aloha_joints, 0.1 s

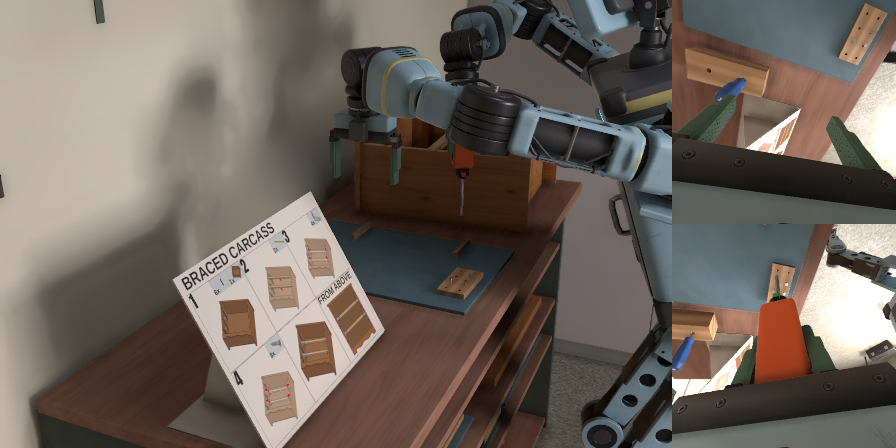R joints 144 31 -110 108 -50 63 147, 410 -48 289, -7 35 -94, -99 -16 1, 42. L joints 124 16 -94 64 -78 97 -54, 589 115 273, 1 1 -100, -98 20 -1, 110. Torso joints 466. Base. Camera 327 1579 750, 20 -91 -36, -98 -21 -2
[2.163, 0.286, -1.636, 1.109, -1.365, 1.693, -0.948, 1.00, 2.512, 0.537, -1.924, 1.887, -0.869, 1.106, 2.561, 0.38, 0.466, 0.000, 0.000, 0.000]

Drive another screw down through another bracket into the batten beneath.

[2.163, 0.287, -1.636, 1.111, -1.365, 1.692, -0.947, 1.00, 2.444, 0.421, -1.937, 1.907, -0.929, 0.998, 2.591, 0.29, 0.466, 0.000, 0.000, 0.000]
